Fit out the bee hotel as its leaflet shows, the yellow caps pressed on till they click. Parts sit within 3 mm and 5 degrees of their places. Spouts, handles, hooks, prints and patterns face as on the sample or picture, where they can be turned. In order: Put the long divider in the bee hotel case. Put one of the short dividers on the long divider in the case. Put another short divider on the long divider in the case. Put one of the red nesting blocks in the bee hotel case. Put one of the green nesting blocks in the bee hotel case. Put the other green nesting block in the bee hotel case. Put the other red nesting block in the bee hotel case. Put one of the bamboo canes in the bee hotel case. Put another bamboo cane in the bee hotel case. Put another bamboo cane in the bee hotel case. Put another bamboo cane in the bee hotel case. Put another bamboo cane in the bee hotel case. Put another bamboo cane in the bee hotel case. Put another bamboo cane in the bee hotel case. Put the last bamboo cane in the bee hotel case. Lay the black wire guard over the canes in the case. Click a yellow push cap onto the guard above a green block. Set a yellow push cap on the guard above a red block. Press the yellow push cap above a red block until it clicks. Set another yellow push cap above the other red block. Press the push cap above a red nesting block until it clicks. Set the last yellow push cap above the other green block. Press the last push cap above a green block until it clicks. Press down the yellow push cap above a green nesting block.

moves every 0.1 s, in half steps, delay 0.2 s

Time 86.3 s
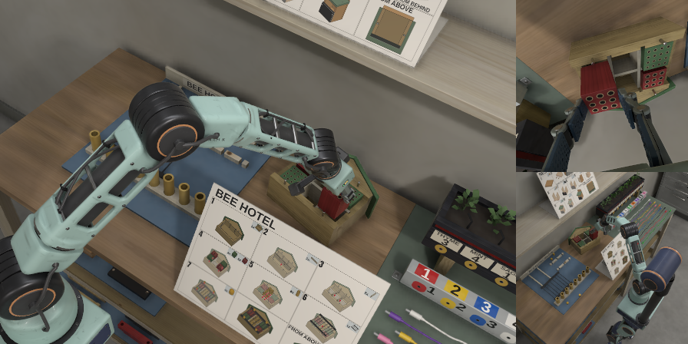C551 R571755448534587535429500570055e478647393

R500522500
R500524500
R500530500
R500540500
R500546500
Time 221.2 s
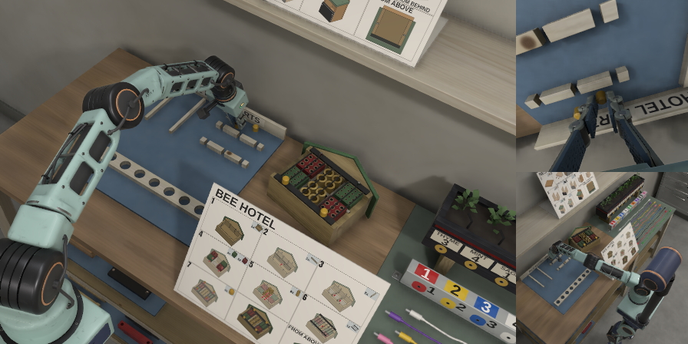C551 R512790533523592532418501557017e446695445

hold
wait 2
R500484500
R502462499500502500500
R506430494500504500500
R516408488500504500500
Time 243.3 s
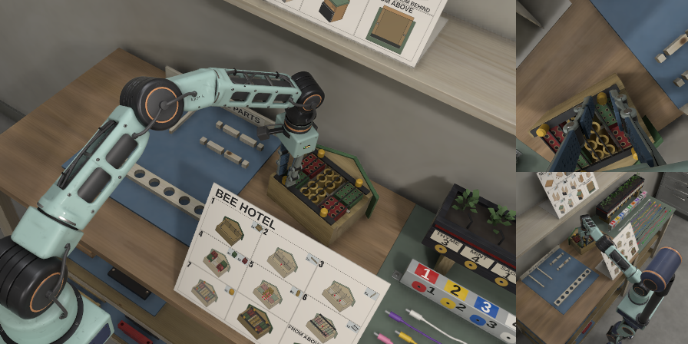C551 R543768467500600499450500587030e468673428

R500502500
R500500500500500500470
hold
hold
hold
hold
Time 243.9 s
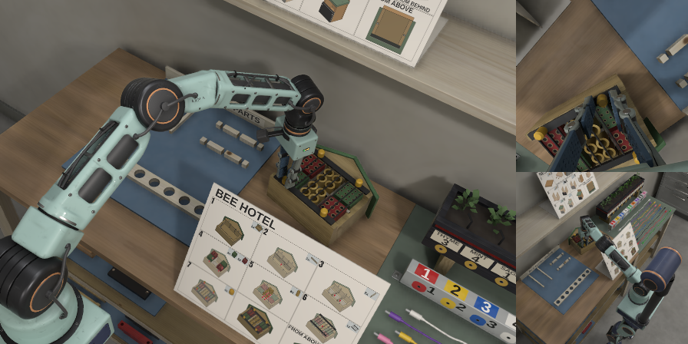C551 R543769467500600499450500587018e468674428

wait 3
R500496500
hold
R500494500
hold
hold
R500498500
R500500500502500499510
R500500500502500499506
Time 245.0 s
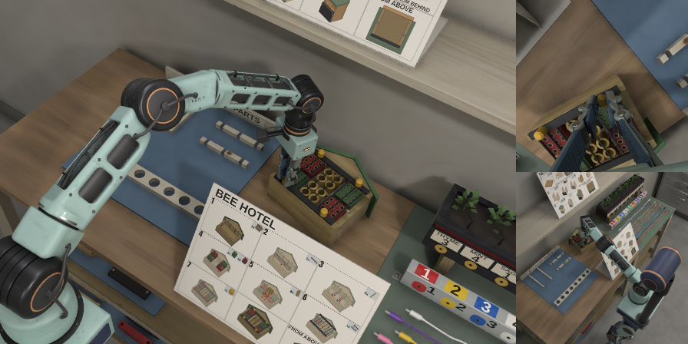C551 R543769467500600499450501587017e468674428

hold
hold
R500502500498496501500
R500504500498484501500
R500508500500474500500
R500506500500468500500
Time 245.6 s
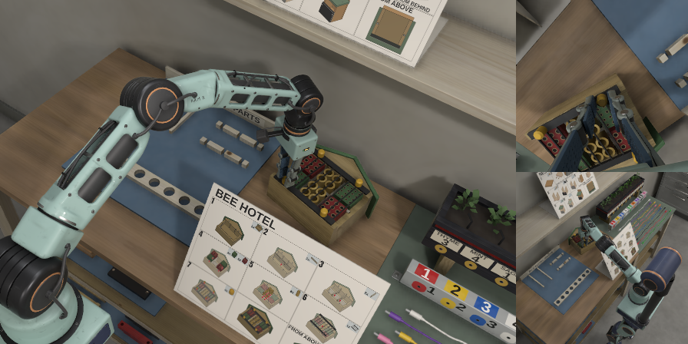C551 R543769467500600499448501585023e468674428

R500506500500468500500
R500508500500480500500
R500508500
R500504500
R500504500500500500477
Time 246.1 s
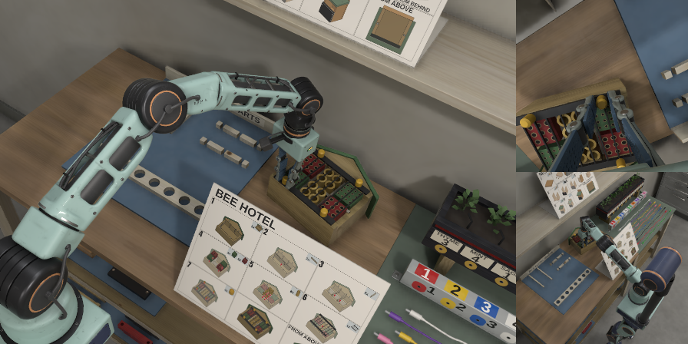C551 R543771467500600499429500571023e469674428

hold
hold
hold
hold
hold
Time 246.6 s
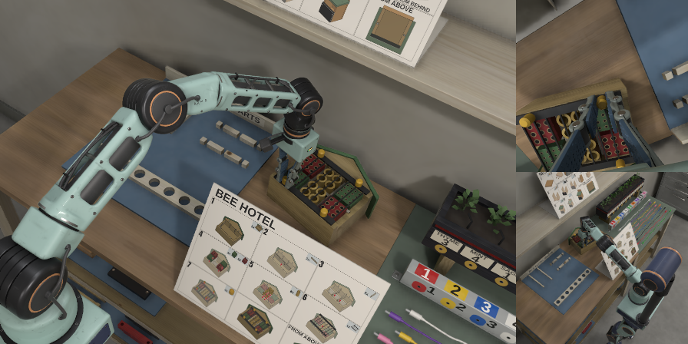C551 R543771467500600499429501570017e469674428

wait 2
R500502500501500502500
R500502500502500503500
R500502500505500504500
R500500500506500506500
R500500500506500506500
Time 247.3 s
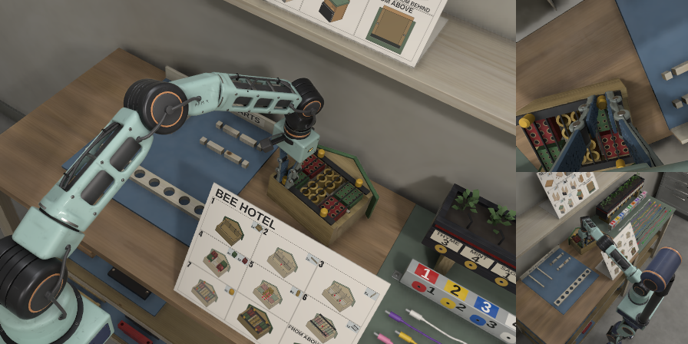C551 R543771467499600501429499570016e470673427

R500500500506500506500
hold
hold
R502500499506500506500
R502500499508500509500
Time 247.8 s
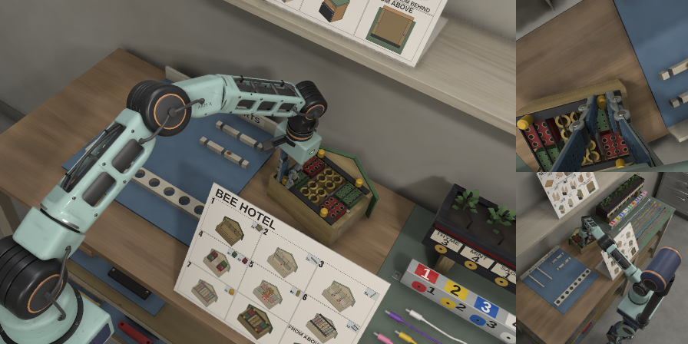C551 R543771467497600503429496570016e471673426

R502500499508500509500
R502500499507502507500
R502500499506502506500
R502502499505500504500
hold
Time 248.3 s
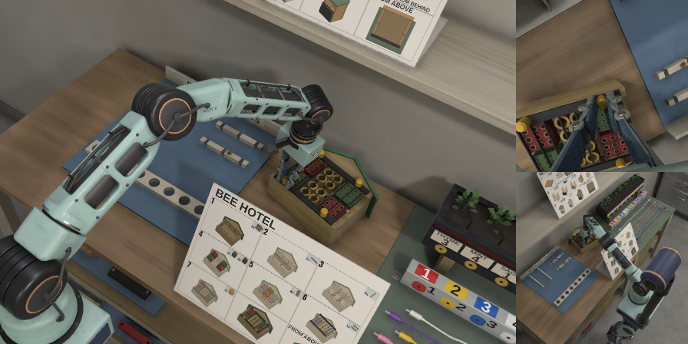C551 R543770467493599507430490571017e474673424

hold
R500500500496500498500
R498498501493500493500e478500518
R498498501491500489500
R498496501489500490500
hold
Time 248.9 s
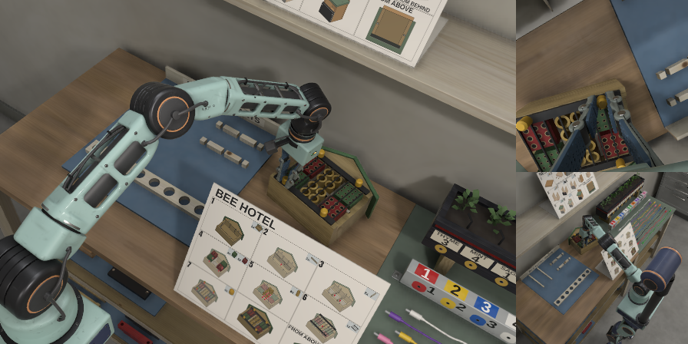C551 R543770467496600503430495571017e470673427

R500496500499500498500
hold
hold
R500500500
hold
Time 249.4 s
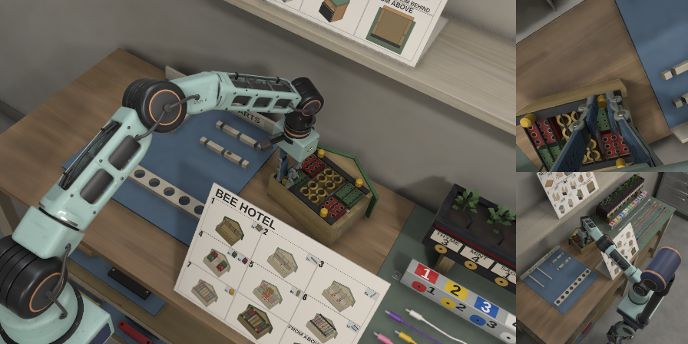C551 R543770467500600499430500571016e469674428

hold
hold
R500500500500500500512
hold
hold
hold
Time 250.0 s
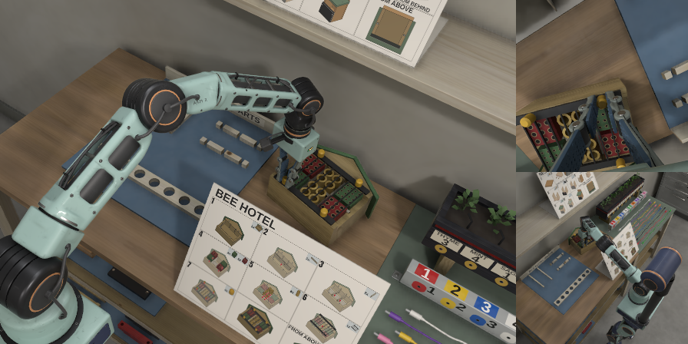C551 R543770467500600500430500571025e469674428

hold
R500488500
R498474501
R496454498
R492438495
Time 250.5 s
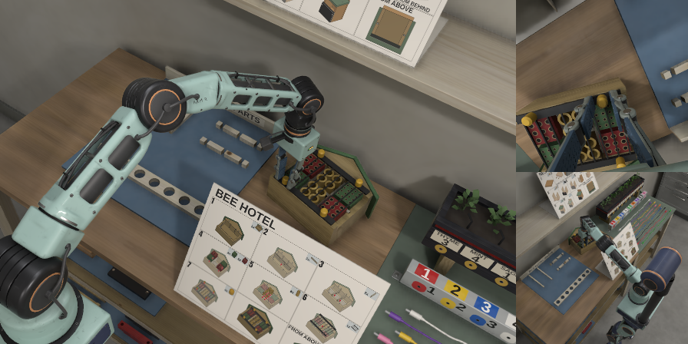C551 R543768467500600500430500571028e468672428

R474432488505504492500
R453434478512512485540
R440440472515516483540
R440450469514516484540
R453466475509512487540e429438469
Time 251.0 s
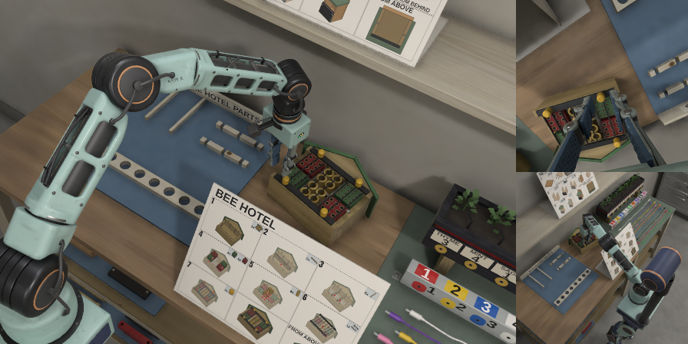C551 R534750463509599508435500576040e453651422

R469478484505508492540e452464480
R486490492502504496540e477484491
R498498497500500500540
R502502499498500501540
R500502500498500501529
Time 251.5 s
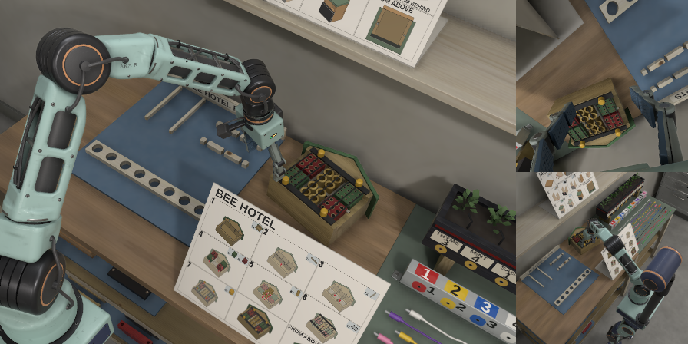C551 R526745459517598512440500580109e441641416

hold
hold
hold
hold
hold
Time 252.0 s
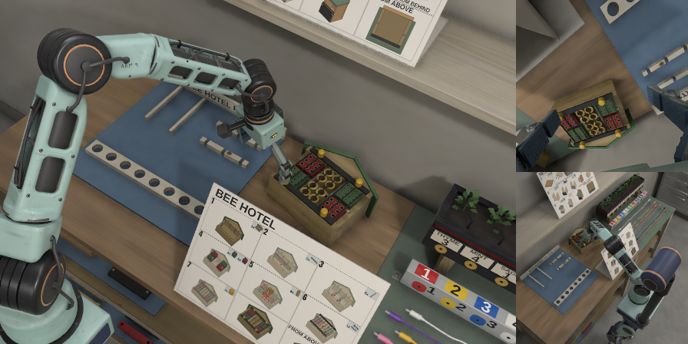C551 R526745459517598512440501580138e441641417

hold
hold
hold
hold
hold
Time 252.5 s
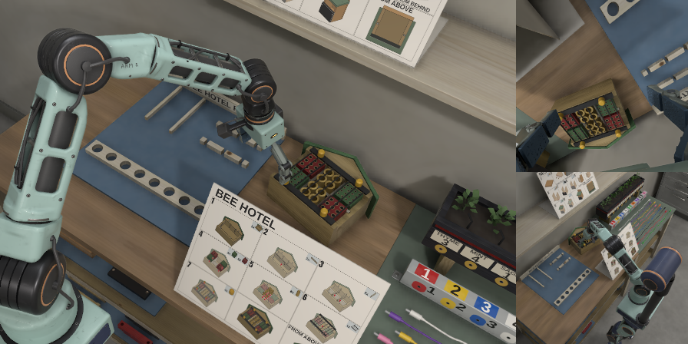C551 R526745459517598512440501580138e441641417

done
